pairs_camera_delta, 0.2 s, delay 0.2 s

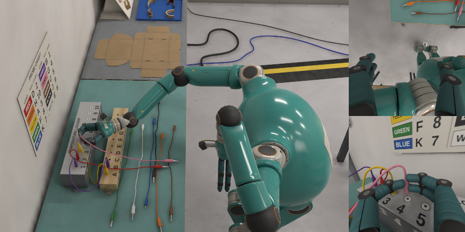R -398 92 1816, -88 32 -35, -47 -60 64, 2, tips 0 -12 129, 12 6 131, -12 9 131. L 158 174 1418, 0 72 69, 4 -69 72, 126, tips 0 75 145, 12 -74 147, -12 -74 147. Base. Camera 1449, 0 -73 -69

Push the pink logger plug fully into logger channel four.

R: position x=-1 y=+6 z=+5 rotation rx=+0.0 ry=-0.2 rz=+0.2 grip=-2 thumb thumb_x=+0 thumb_y=+20 thumb_z=-15 index index_x=+0 index_y=-17 index_z=-12 middle middle_x=+0 middle_y=-17 middle_z=-11 | L: position x=+0 y=+0 z=+0 | base forward=+0 left=+0 turn_left=+0.0
